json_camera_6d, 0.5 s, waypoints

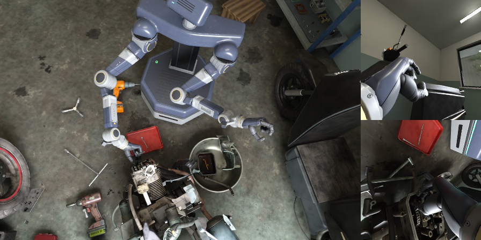R -251 240 1336, 34 93 14, 40 -27 88, 15, tips 15 32 124, 24 62 125, 6 62 125, -10 41 65, -22 39 60. L 399 82 1060, 57 77 -28, -50 59 63, 12, tips 18 -28 106, 17 -66 108, 6 -43 74, -10 -40 66, -22 -39 60. Base. Camera 1641, 11 -37 -92
{"right": {"position": [-0.251, 0.240, 1.336], "rotation": [-0.854, 0.242, 0.461, 0.396, -0.272, 0.877], "gripper": 0.015, "thumb": [0.015, 0.032, 0.124], "index": [0.024, 0.062, 0.125], "middle": [0.006, 0.062, 0.125], "ring": [-0.010, 0.041, 0.065], "little": [-0.022, 0.039, 0.060]}, "left": {"position": [0.399, 0.082, 1.060], "rotation": [-0.652, 0.225, -0.724, -0.497, 0.594, 0.633], "gripper": 0.012, "thumb": [0.018, -0.028, 0.106], "index": [0.017, -0.066, 0.108], "middle": [0.006, -0.043, 0.074], "ring": [-0.010, -0.040, 0.066], "little": [-0.022, -0.039, 0.060]}, "base": [0.000, 0.000, 0.000]}

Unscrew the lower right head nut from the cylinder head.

{"right": {"position": [-0.251, 0.240, 1.338], "rotation": [-0.037, -0.137, 0.990, 0.942, -0.337, -0.012], "gripper": 0.016, "thumb": [0.015, 0.032, 0.124], "index": [0.024, 0.062, 0.125], "middle": [0.006, 0.062, 0.125], "ring": [-0.010, 0.041, 0.065], "little": [-0.021, 0.039, 0.060]}, "left": {"position": [0.399, 0.082, 1.060], "rotation": [-0.652, 0.226, -0.724, -0.497, 0.594, 0.633], "gripper": 0.013, "thumb": [0.018, -0.027, 0.106], "index": [0.017, -0.067, 0.108], "middle": [0.006, -0.044, 0.073], "ring": [-0.010, -0.040, 0.066], "little": [-0.022, -0.039, 0.060]}, "base": [0.000, 0.000, 0.000]}
